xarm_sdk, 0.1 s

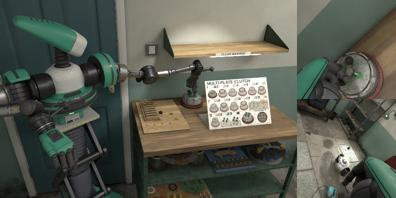R 486 -202 278, 13 2 -99, 97 21 13, 5, tips 15 32 125, 16 61 126, 7 43 74, -10 40 66, -21 39 59. L 179 838 124, 16 -13 -98, 79 -57 20, 24, tips 14 -18 124, 16 -71 126, 7 -44 74, -10 -40 66, -22 -39 60. Base. Camera 1076 -389 801, -67 59 -44, 66 75 0
right.set_servo_cartesian([485.8, -202.5, 277.7, 172.3, 0.5, 102.2])
right.set_gripper_position(41)
right.move_thumb(14.9, 32.4, 124.6)
right.move_index(15.6, 61.1, 125.7)
right.move_middle(6.5, 43.1, 73.6)
right.move_ring(-10.1, 40.1, 66.1)
right.move_little(-21.2, 39.1, 59.4)
left.set_servo_cartesian([178.8, 838.3, 124.0, 168.5, 0.6, 54.0])
left.set_gripper_position(216)
left.move_thumb(14.5, -18.0, 124.2)
left.move_index(16.1, -71.1, 125.6)
left.move_middle(6.6, -43.6, 74.0)
left.move_ring(-9.7, -40.0, 65.9)
left.move_little(-21.7, -38.9, 60.1)
base.move(0.0, 0.0, 0.0)

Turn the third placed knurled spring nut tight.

right.set_servo_cartesian([485.2, -202.2, 277.9, 172.3, 0.5, 102.2])
right.set_gripper_position(45)
right.move_thumb(14.8, 32.5, 124.6)
right.move_index(16.3, 61.3, 125.8)
right.move_middle(6.5, 43.1, 73.7)
right.move_ring(-10.1, 40.1, 65.9)
right.move_little(-21.0, 39.1, 59.4)
left.set_servo_cartesian([167.6, 826.2, 128.7, 168.4, 0.6, 54.0])
left.set_gripper_position(231)
left.move_thumb(14.5, -18.1, 124.2)
left.move_index(15.1, -75.1, 125.6)
left.move_middle(6.6, -43.6, 73.5)
left.move_ring(-9.8, -40.4, 65.4)
left.move_little(-21.5, -38.8, 60.1)
base.move(-0.1, 0.2, 0.0)
